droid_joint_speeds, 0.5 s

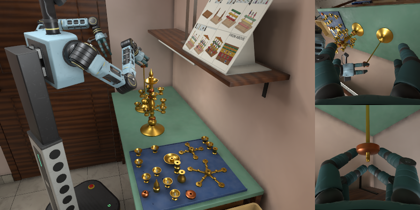R joints 44 5 -41 94 9 -83 -58, 620 -6 350, 72 15 -68, -21 98 0, 35, tips 18 -24 131, 19 27 131, -19 8 127, -19 -8 126. L joints 116 67 -111 103 132 -72 -95, 460 201 420, -2 -59 -81, 56 66 -50, 112, tips 19 66 131, 19 -66 131, -19 -66 131, -19 66 131. Torso joints 850. Base. Camera -369 -1130 782, 63 63 -45, 71 -71 -1

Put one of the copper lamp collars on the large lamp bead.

[-0.30, 0.04, -0.11, -0.26, -0.20, 0.51, 0.09, 0.82, 0.002, -0.001, -0.001, 0.000, 0.000, 0.000, 0.000, 0.000, 0.000, 0.000, 0.000, 0.000, 0.00, 0.00, 0.00, 0.00, 0.00, 0.00, 0.00, 0.00, 0.000, 0.000, 0.000, 0.000, 0.000, 0.000, 0.000, 0.000, 0.000, 0.000, 0.000, 0.000, 0.000, 0.000, 0.000, 0.000]
